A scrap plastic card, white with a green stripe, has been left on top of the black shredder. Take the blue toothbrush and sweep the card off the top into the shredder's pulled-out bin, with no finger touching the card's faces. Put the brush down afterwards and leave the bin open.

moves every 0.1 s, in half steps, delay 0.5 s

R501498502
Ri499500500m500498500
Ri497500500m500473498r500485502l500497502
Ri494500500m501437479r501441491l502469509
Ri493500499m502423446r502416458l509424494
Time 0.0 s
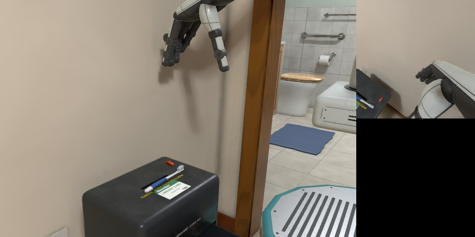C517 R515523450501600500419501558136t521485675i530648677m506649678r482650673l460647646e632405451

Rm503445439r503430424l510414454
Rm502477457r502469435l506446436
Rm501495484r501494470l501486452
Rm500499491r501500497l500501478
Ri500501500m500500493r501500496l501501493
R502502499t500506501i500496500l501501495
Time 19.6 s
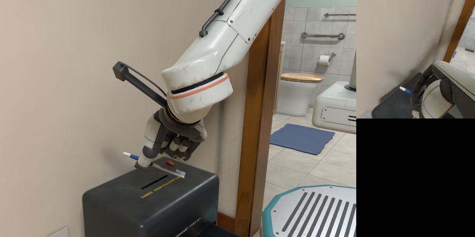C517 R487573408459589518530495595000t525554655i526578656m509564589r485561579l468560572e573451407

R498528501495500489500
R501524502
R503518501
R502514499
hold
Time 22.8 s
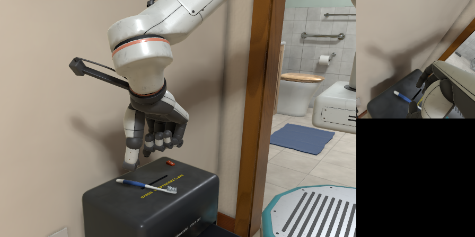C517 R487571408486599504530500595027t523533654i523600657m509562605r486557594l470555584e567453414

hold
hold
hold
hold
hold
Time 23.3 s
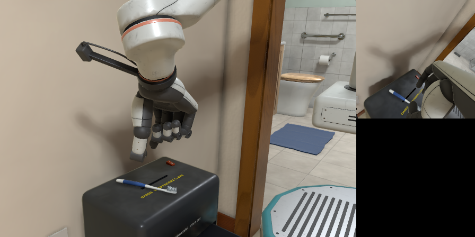C517 R490566405486599504530500595027t523533654i523600657m509562605r486557594l470555584e570449414

hold
hold
hold
hold
hold
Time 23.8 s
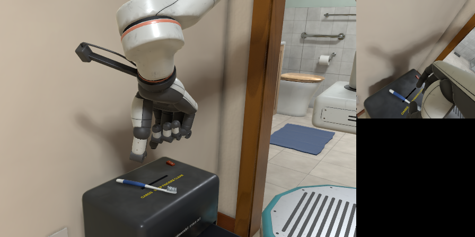C517 R490567405486599504530500595027t523533654i523600657m509562605r486557594l470555584e570449414

hold
hold
hold
hold
hold
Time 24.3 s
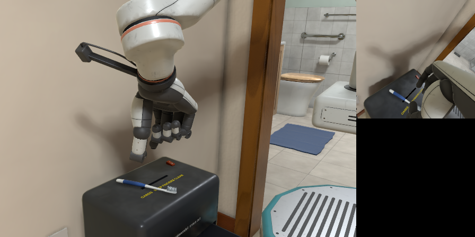C517 R490567405486599504530500595027t523533654i523600657m509562605r486557594l470555584e570449414

done
